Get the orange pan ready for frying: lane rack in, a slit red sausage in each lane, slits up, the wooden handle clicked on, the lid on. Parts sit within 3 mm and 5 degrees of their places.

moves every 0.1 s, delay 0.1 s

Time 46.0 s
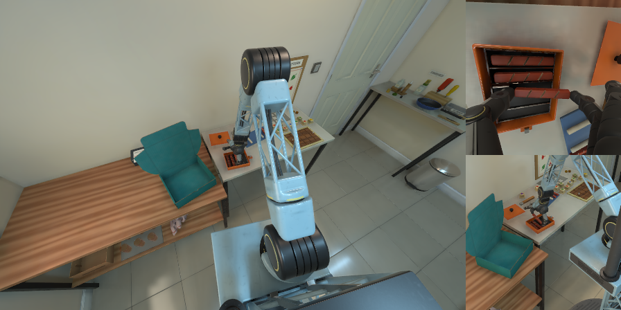C550 R506717435492596528477471593108t500431676i530616664m500563678r470620662e521547365

R496486517495500499500t500492500i500505496m500510500r500503497
R493486527496500499500t500490500i500506495m500511500r500504497
R492490536496500499500t500489500i500504496m500511500r500504496e482512505
R491495539496500499500t500490500i500505496m500511500e481518510
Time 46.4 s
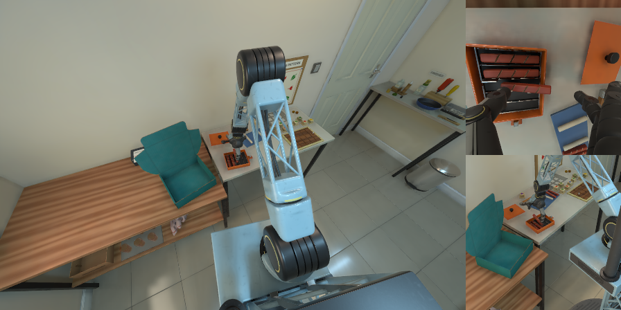C550 R503711446494597522476477594131t500421676i530621661m500575678r470622659e515548365

R492502529497500499500t500491501i500505496m500511500e488518511
R497505515498500499500t500494502m500511500e495512508
R500504502i500501499
R500503496t500499501i500501499
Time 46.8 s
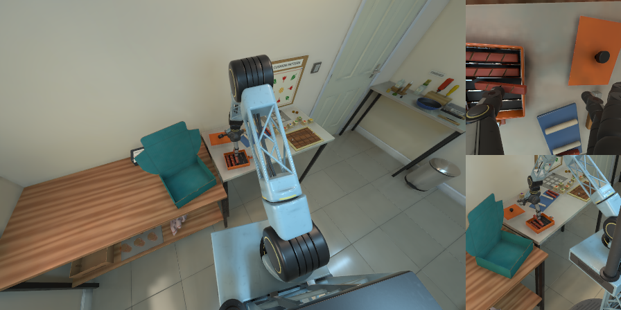C550 R501712454495598517476482595152t500410677i530624658m500590678r470624657e512554369

R501504492t500496499
R501503491i500502498
R502503490t500496499
R502502490t500499500
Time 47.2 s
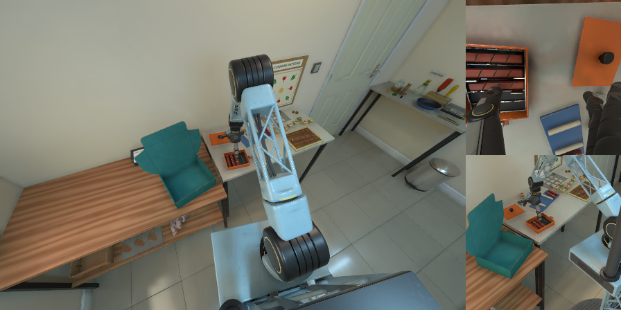C550 R502713450495598518476481595152t500406676i530623659m500590678r470624657e512553368

R502500491t500501500
R502500493
R502502490
R503504488
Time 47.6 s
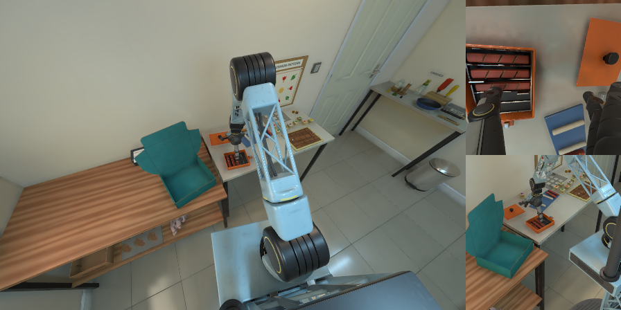C550 R503713447495598519476481595152t500407676i530623659m500590678r470624657e513551367

R503506491
R502507496
R500505498
R500502498
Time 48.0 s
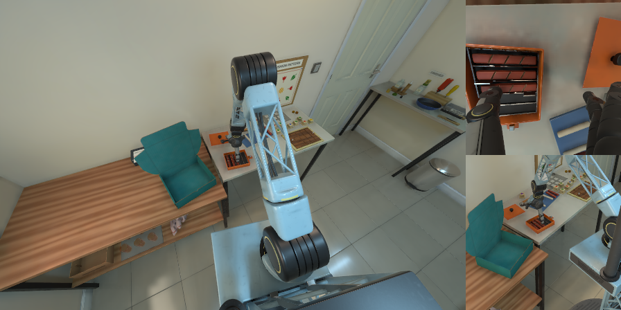C550 R503716444495598518476481595152t500407676i530623659m500590678r470624657e514551367

R500501498i500503497
R501500498
hold
R500499499
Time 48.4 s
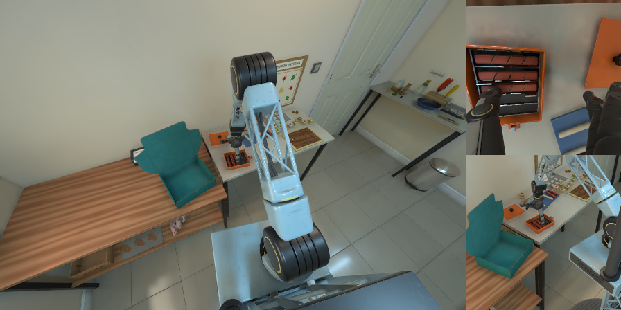C550 R503716443495598518476481595152t500407676i530622659m500590678r470624657e514551367

R500497500
R500494500
R500495500
hold
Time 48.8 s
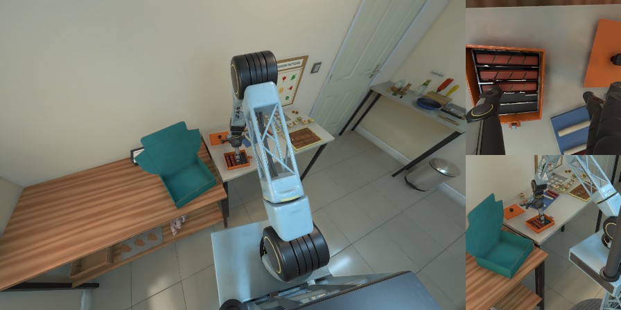C550 R503714443495598518476481595152t500407676i530622659m500590678r470624657e514550366

hold
hold
hold
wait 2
R498493499
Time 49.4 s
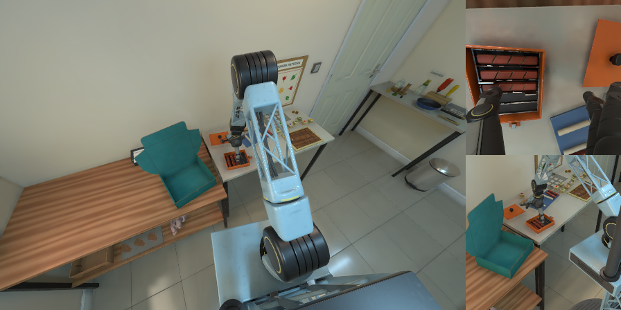C550 R503714443495598518476481595152t500407676i530622659m500590678r470624657e514550366

R494488498
R486492497500501500500
R480501496
R485508497
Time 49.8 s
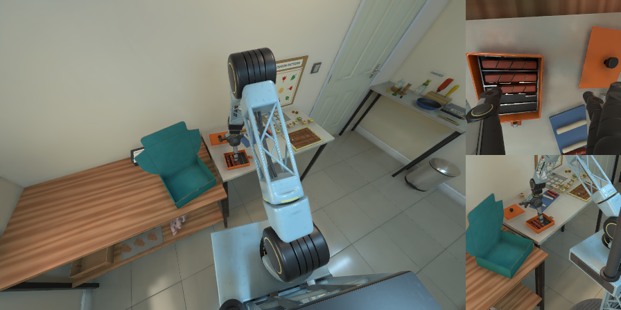C550 R498711442495598518477481595152t500407676i530622659m500590678r470624657e510549364

R494509498
R500508499
R500507500
R499504499
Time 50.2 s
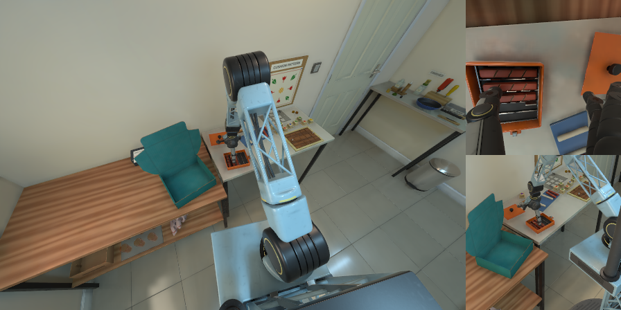C550 R496715442495598518477481595152t500407676i530622659m500590678r470624657e509551365

R499501497
hold
R499499499
R500496500
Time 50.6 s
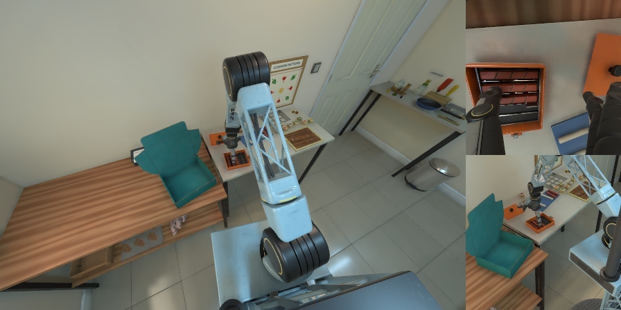C550 R496715441495598518477481595152t500407676i530622659m500590678r470624657e508551365

R500494500
R500495500
hold
hold
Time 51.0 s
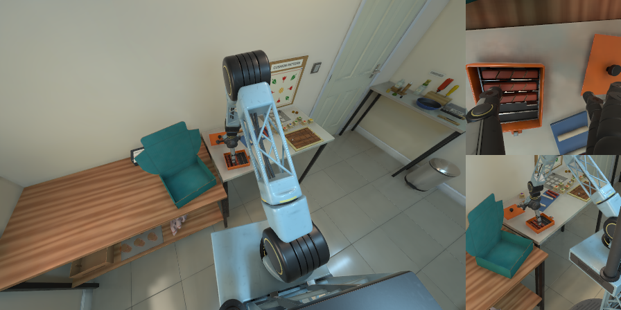C550 R496713441495598518477481595152t500407676i530622659m500590678r470624657e508550364

hold
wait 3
R504492502t500504500i500502498m500497500
R509485507t500508500m500493500
R521485517t500510500m500491500
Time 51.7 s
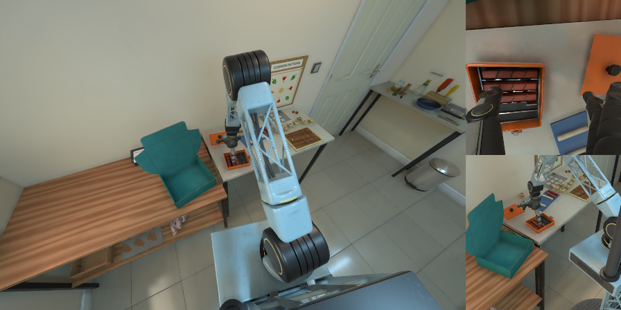C550 R497711442495598518477481595152t500410676i530622660m500588679r470624657e510548363

R532492527t500510500m500490500
R538497533499500500500t500510500m500490500
R540499534498499499500t500508500m500491500
R540499534497499499500t500506499m500497499
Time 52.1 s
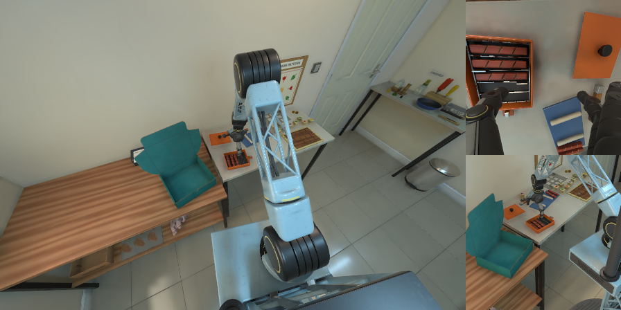C550 R510708453495598517476482596130t500422676i530621660m500575679r470624657e520551368

R541500535497499499500t500501500m500501500
R542500535497499499500t500498501i500502498m500495501r500498502
R541500534496499499500t500497500i500503497m500499500r500501500
R540500534496499499500t500502499m500498499
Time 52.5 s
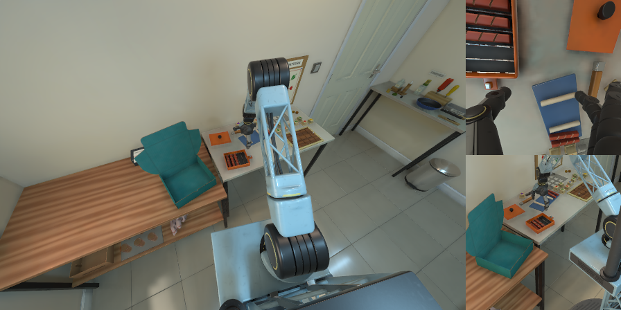C550 R528708468497599512474488596125t500423677i530621661m500571679r470624657e530561377

R540500535497499499500t500503500m500499500r500499500
R541500535497498499500t500507501i500502498m500493501r500497502e518531518
R541500535497498499500t500502500i500504496m500501500r500501498
R540501535497499499500t500502500i500504496m500497500r500504497
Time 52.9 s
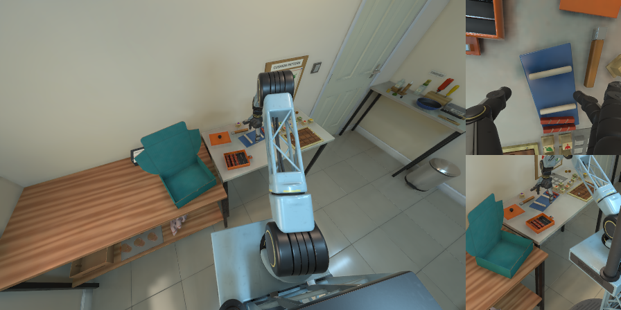C550 R546708482498600505472494596117t500427677i530620661m500567679r470619662e538575385

R540502534497499498500t500499499i500503497m500504499r500508493
R539506533498499499500r500505496
R536512531499500499500i500503497r500502498
R527521523i500506494
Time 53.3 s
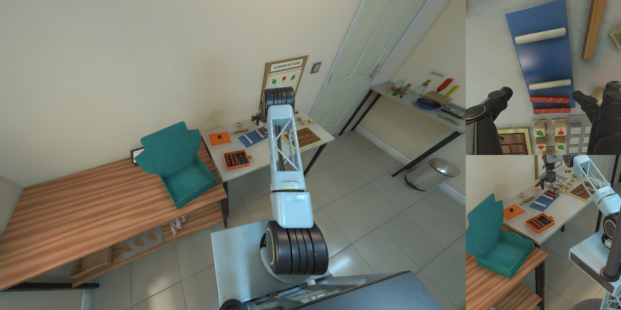C550 R563709496499600500470499596120t500427676i530618663m500570678r470624657e549596392

R516528513
R506524506
R501516502
R499507500
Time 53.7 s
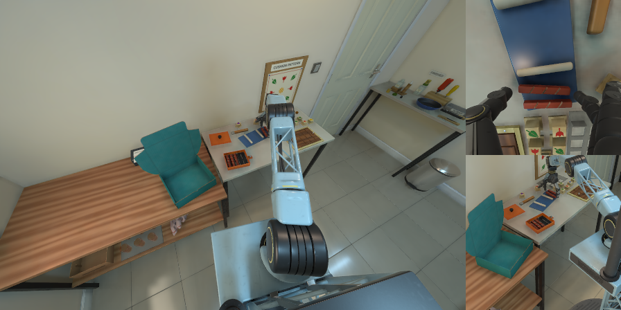C550 R569719501500600500471500596120t500427676i530619662m500571678r470624657e552608395

hold
hold
R500500500
hold
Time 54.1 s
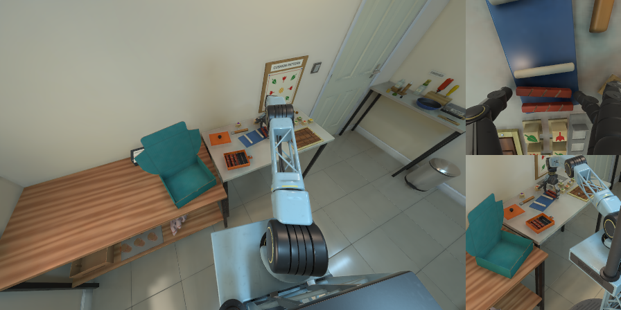C550 R569721501500600501471499596120t500427676i530619662m500571678r470625657e552608395

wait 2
R500501500t500504500m500497500
R500502500500499500500t500506500m500493500
R500502500t500505500m500495500
R499501501m500495500
Rt500502500m500495500
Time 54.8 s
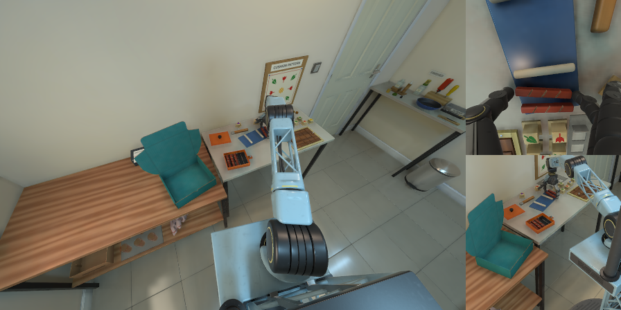C550 R569721501500600501470499595111t500432676i530619662m500566678r470625657e552609395

R500500500
Rt500500501r500499501
R500499500t500503501i500503497m500492501r500495504
R499491500t500507501i500498501m500488501r500493506
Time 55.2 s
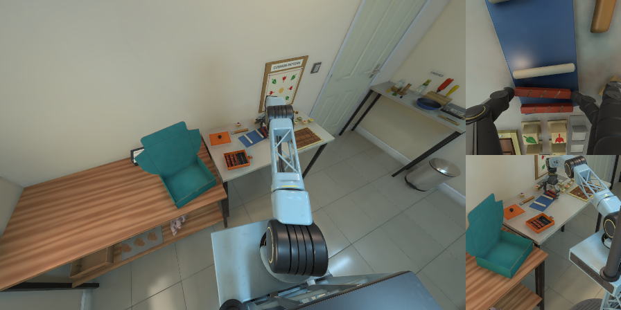C550 R569721501500600501470499595109t500431676i530619662m500563678r470624657e552609395

R498482498i500495504r500492506
R492472490t500511500i500495504m500488500r500492506
R485468481i500497502m500488500r500492506
R477474473i500498502r500492505
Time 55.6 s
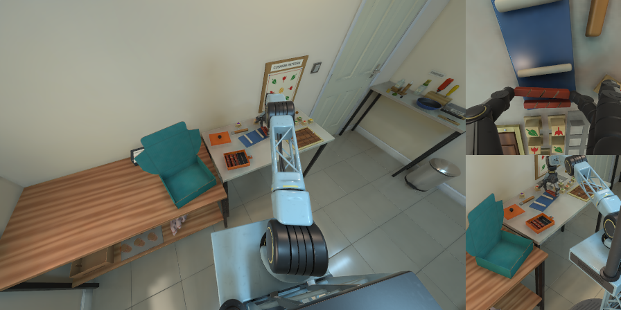C550 R566713499500600501470499595104t500433676i530611668m500561678r470615665e549595392

R473485467501501501500i500498501m500487500r500492505
R470494464503501501500i500498501r500492505
R471496463504501502500t500507501m500489500r500492505
R469497462505501502500t500505501m500491500r500492505
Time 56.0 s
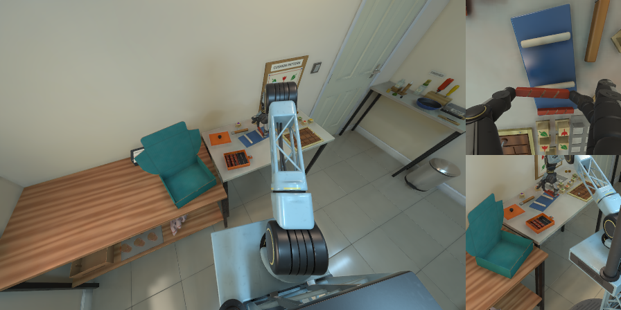C550 R555707485499600505471495596101t500435676i530605672m500559678r470605671e542573384

R468498460506501502500t500504500m500494500r500494503
R466499458507501502500t500502500i500507495m500497500r500498500
R466498457507502502500t500501500i500510493m500498500r500504497
R466499457507502503500i500512492m500499500r500510495
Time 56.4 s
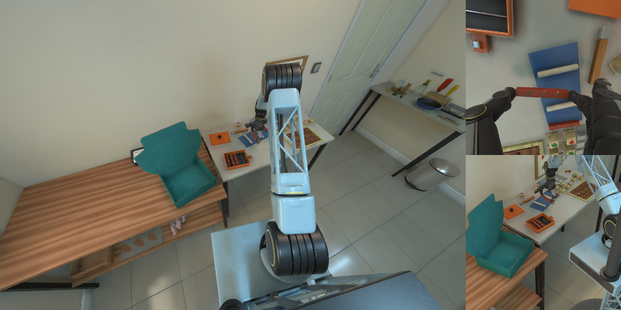C550 R541707468496599516473484595102t500435676i530603673m500559678r470598674e537555374

R465499458507502503500i500512491r500511494
R466499458506501502500t500504500i500510493m500493500r500509495
R466499458505501502500t500508501i500503497m500488500r500500499
R467501460503501501500i500499500r500494503
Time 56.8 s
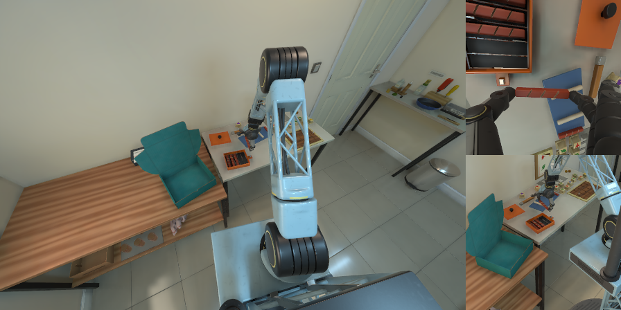C550 R526706451493596526476473593103t500434676i530613667m500560678r470610668e533544365

R470503463t500510500i500497502m500488500r500492505
R476506471t500508500i500499501m500490500r500492504
R485508482t500505500m500493500r500493504
R494507492t500503500i500505497m500495500r500498501
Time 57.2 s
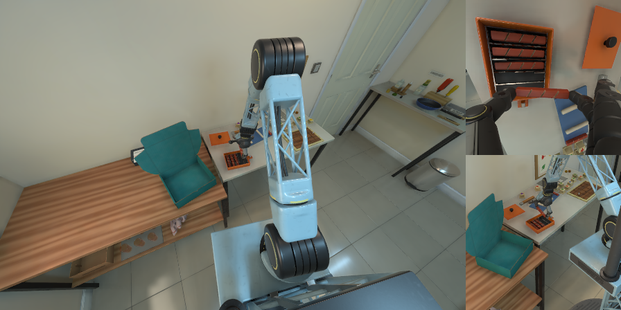C550 R514708437493596528477471593100t500436676i530607671m500559678r470601673e526541361

Rt500502500i500506496m500496500r500505498
Rt500502500i500507495m500497500r500509495
Rt500502500i500507494m500498500r500511494
R500500500t500501500i500506495r500510493
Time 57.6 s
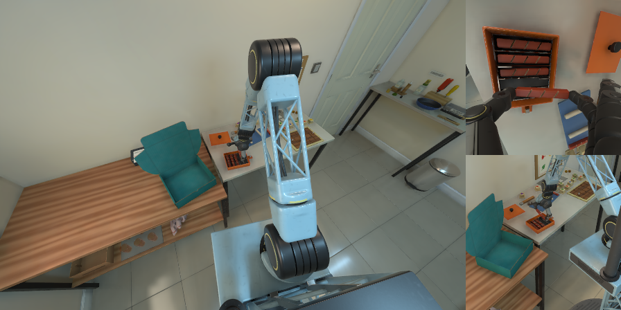C550 R513709436493596528477471593102t500435676i530614666m500560678r470606671e526541361

Ri500506495m500498500r500509494
Rr500507495
R500500500501500500500i500507494r500506496
Ri500506495m500498500r500504497
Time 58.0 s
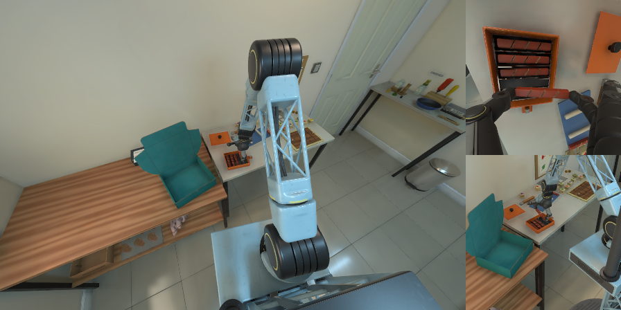C550 R513709436493596528477471593103t500434676i530616664m500560678r470617664e526541361

Rr500503497
Rm500497500r500503497
R500503501t500503500m500496500r500503497
R500511503t500504500i500501499m500495500r500503497
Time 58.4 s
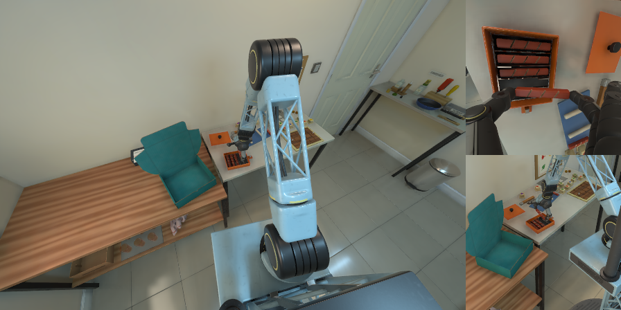C550 R513710436493596529477470593104t500434676i530620661m500561678r470617663e526542362

R500517503500499501500i500499500r500502498
R500517502i500499501r500502498
R500512501
R499509500i500502498r500504497
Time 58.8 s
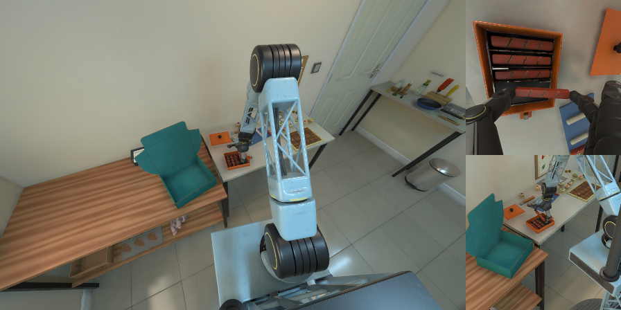C550 R513716437492596528476470593103t500434676i530616664m500561678r470614666e527547366

R500506500
hold
Rt500503500i500498502
Rt500502500i500497502r500501499
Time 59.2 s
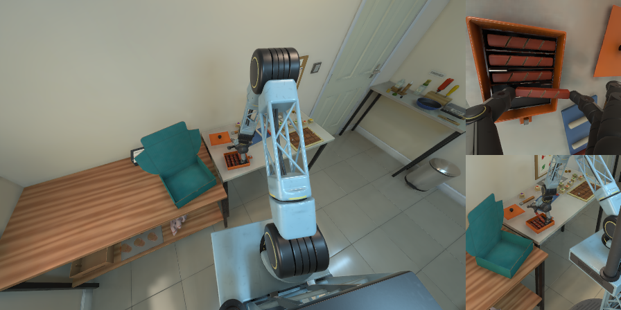C550 R513718437492595529476470592103t500435676i530618663m500561678r470618663e528548367

Ri500498501m500496500r500501499
Rt500501500i500500499m500498500
R500500500500501499500i500503498m500500501r500501499
R500501500t500499500m500501500
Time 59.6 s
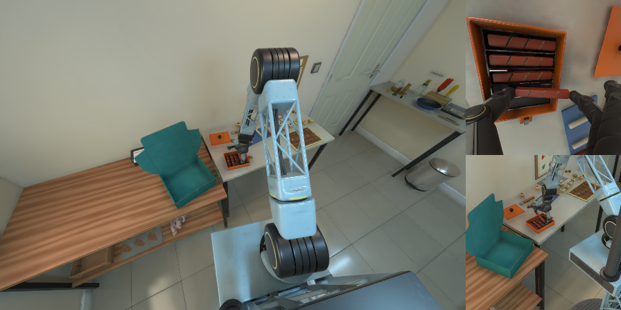C550 R513718437492595529477470593104t500434676i530616664m500561678r470616664e527548367

hold
R500500500t500499500m500501500
R500498500t500498500m500501500
R499495501499500500500t500495500m500505500
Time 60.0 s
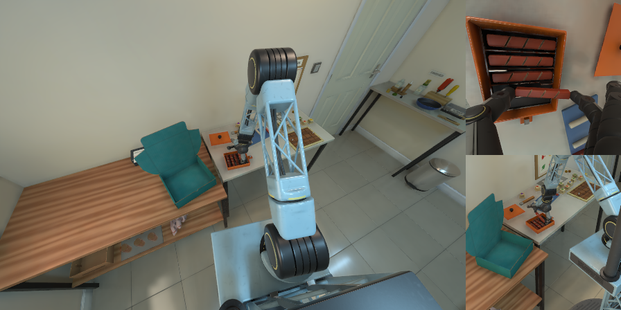C550 R513718437493596529477470593106t500433676i530618663m500563678r470615666e526548367

R499490504498500499500t500492500i500503497m500508500r500506495
R497486511497500499500t500490500i500505496m500511500r500508493
R494485521496500499500t500489500i500505495m500511500r500509492
R492487531495500499500t500492501i500504497m500511500r500509493e477508502
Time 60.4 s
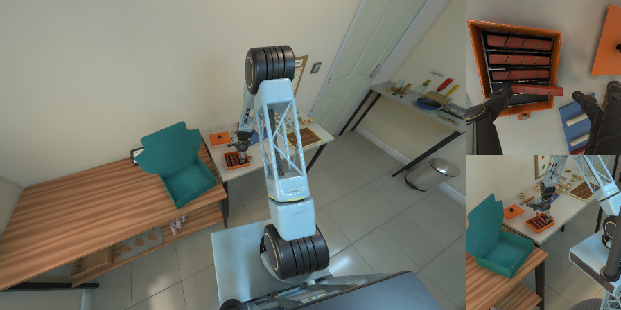C550 R512714440494597525477474594124t500425676i530622660m500572678r470617664e522547365

R490492539495500498500t500492501m500511500r500508493e476516508
R490498536496500499500t500491501i500505496m500511500r500505496e483519511
R494504523498500499500t500492501i500503497m500509500e490516509
R498505509
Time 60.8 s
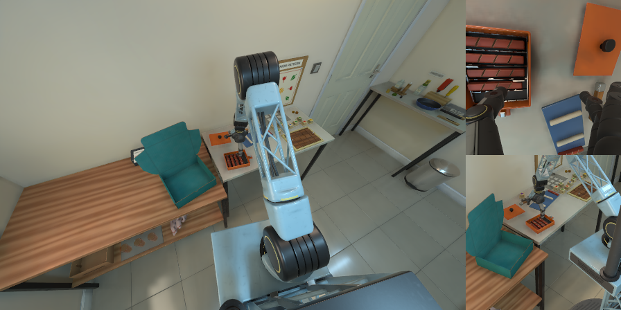C550 R509712454495598518476481595150t500414677i530624658m500587678r470625657e515554369

R500503500t500495499m500502500r500501499
R502501494
R503501492500500500500
R502501491
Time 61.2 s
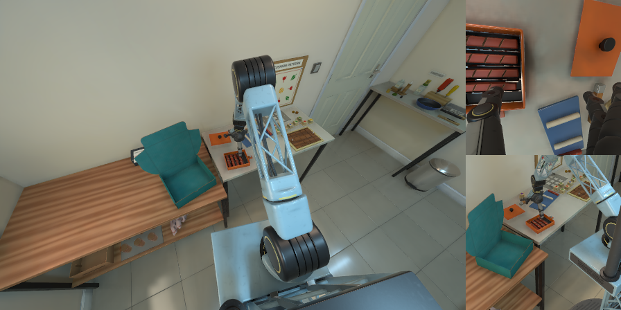C550 R508713454496598519476481595152t500408676i530624657m500590678r470623658e515554369

R502501491
R502501492
R502500493
R502501492
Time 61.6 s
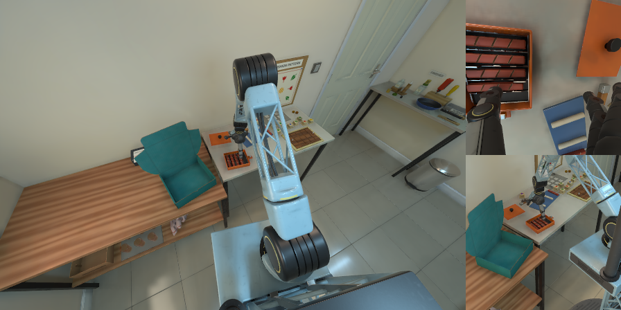C550 R509713450496598519476481595152t500408676i530624657m500590678r470623658e515552368

R503503489
R503505489
R502506493
R501506497
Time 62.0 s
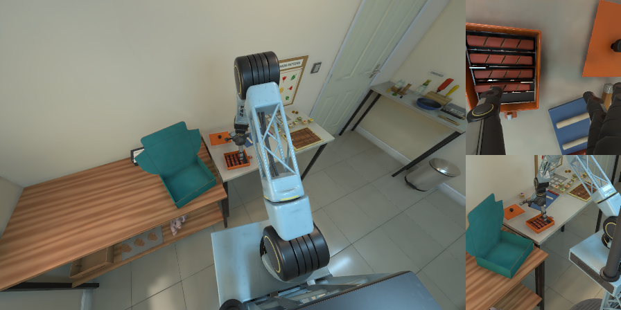C550 R510715446496598519476481595152t500407676i530624657m500590678r470623658e516551368

hold
R500501498
R500500498
R500500498
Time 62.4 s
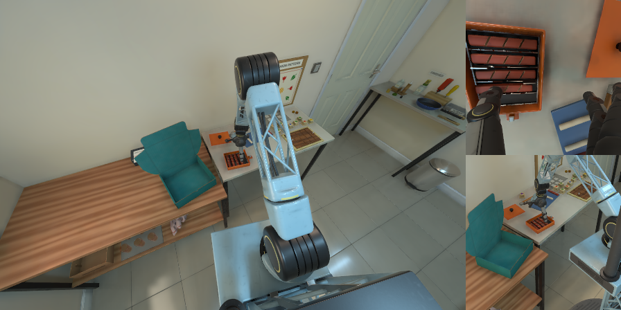C550 R510716446496598518476481595152t500408676i530624657m500590678r470623658e516552368

hold
R501498499
R500495500
R500494500
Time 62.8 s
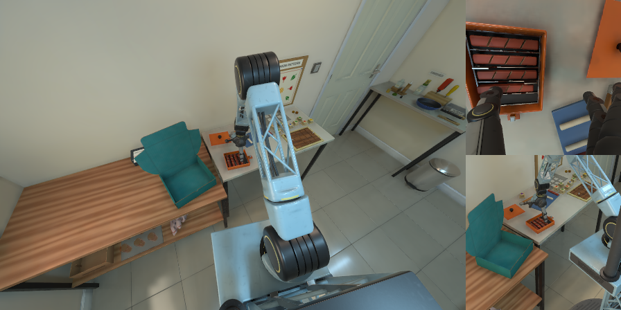C550 R511715445496598518476481595152t500408676i530624657m500590678r470623658e517551367

R500496500
hold
hold
hold
hold
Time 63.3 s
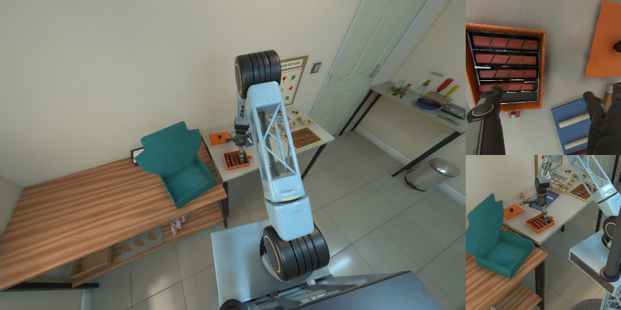C550 R511714445496598518476481595152t500408676i530624657m500590678r470623658e517550367

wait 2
R500503500
R500506500500500501500
R500505501
R500502503
R499500504
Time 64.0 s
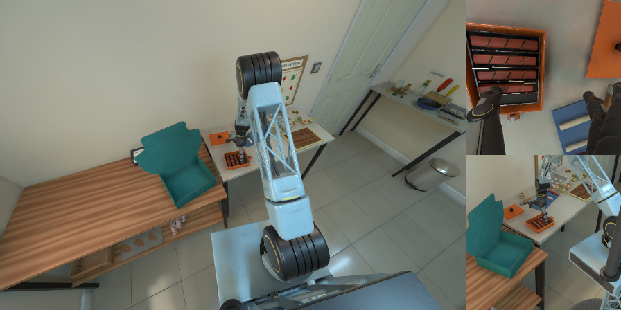C550 R510715445495598518476481595152t500407676i530624657m500590678r470623658e517552368

R499500504
hold
R500499501
R500496500
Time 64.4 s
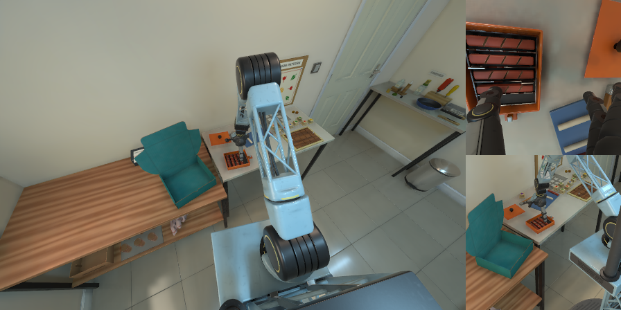C550 R510715447495598518476481595152t500407676i530624657m500590678r470623658e517552369

R500494500
R500495500
R500498500
hold
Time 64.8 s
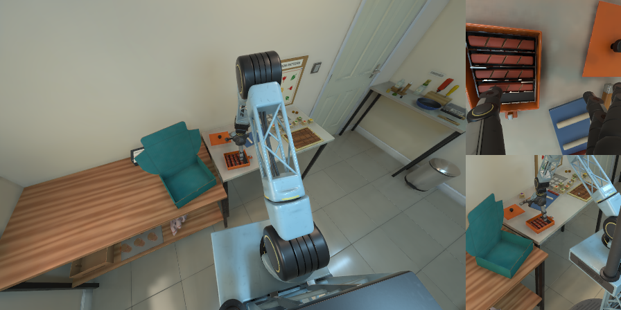C550 R510714447495598519476481595152t500407676i530624657m500590678r470623658e517551368

hold
hold
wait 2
R504492503t500504500m500496500
R509484508t500507500m500493500
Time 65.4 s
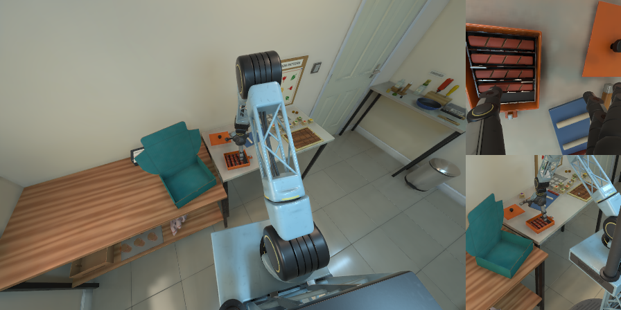C550 R510713447495598518476481595152t500407676i530624657m500590678r470623658e518550367

R522484519t500510500m500490500
R533491529t500510500m500490500
R540497536498499500500t500510500m500490500
R541499538497498499500t500508500m500496500
